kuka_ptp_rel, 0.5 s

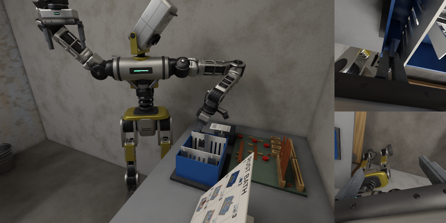R joints -10 138 49 92 -37 112 -141, 313 -255 564, 0 0 -100, 0 -100 0, 110. L joints 47 88 -67 129 -83 72 -82, 259 285 141, -17 -30 -94, 88 -48 0, 7. Torso joints 472. Base. Camera 1070 90 601, -92 4 -39, 5 100 -2

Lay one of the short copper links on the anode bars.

L: PTP_REL {A1 0.98, A2 0.56, A3 1.08, A4 0.70, A5 1.34, A6 1.42, A7 0.41}
L: GRIP(19.4)
